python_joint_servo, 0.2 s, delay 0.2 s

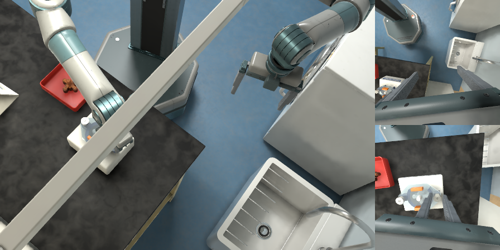R joints 86 -11 -94 44 -91 85 -93, 708 132 128, 0 0 -100, 53 85 0, 33. L joints 113 74 -95 107 -79 104 -146, 503 489 335, 1 0 -100, 0 100 0, 128. Torso joints 758. Camera 1070 331 1282, -40 0 -92, -30 94 13
right.servo_j([1.496, -0.192, -1.634, 0.763, -1.592, 1.482, -1.624])
right.gripper.move(0.033)
left.servo_j([1.969, 1.289, -1.660, 1.868, -1.382, 1.811, -2.544])
left.gripper.move(0.128)
torso.move(0.758)

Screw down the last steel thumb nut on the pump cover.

right.servo_j([1.497, -0.190, -1.636, 0.766, -1.589, 1.482, -1.860])
right.gripper.move(0.014)
